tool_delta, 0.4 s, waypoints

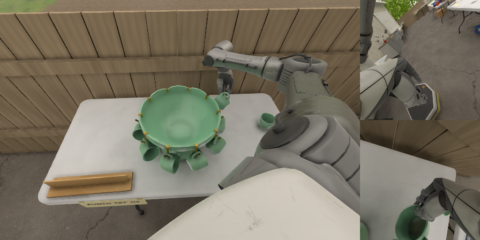R 219 589 630, -8 72 -69, 55 61 57, 0, tips 17 41 134, 25 56 134, 7 57 135, -11 47 60. L -499 373 79, 0 100 0, -28 0 96, 21, tips 14 -25 134, 16 -76 135, 7 -47 80, -11 -43 71. Base. Head -38 50. Camera 725, 0 77 64, 100 0 0

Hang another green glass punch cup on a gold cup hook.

R533478499497487512501t500514495i498495497m499491495r500500500 L500500500500500500499t500501500i500500500m500500500r500500500 B500500500
